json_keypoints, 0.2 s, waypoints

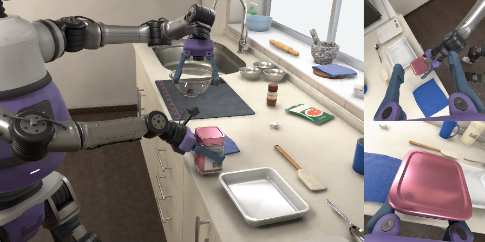R 603 272 919, 60 63 -49, 72 -69 0, 81. L 536 270 1128, 33 -63 -70, -89 -46 0, 100. Camera 1086 -673 1501, -49 77 -42, 84 54 1
{"right": {"points": [530.5, 196.4, 977.3, 566.5, 306.9, 918.6, 639.6, 236.6, 918.5]}, "left": {"points": [496.6, 345.3, 1212.3, 482.9, 241.9, 1127.9, 589.1, 297.2, 1128.0]}}

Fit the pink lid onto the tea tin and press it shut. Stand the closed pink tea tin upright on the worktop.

{"right": {"points": [529.2, 198.1, 962.9, 570.5, 304.5, 904.0, 635.5, 239.7, 904.1]}, "left": {"points": [496.4, 344.9, 1212.3, 482.7, 241.5, 1128.0, 589.1, 296.9, 1128.0]}}
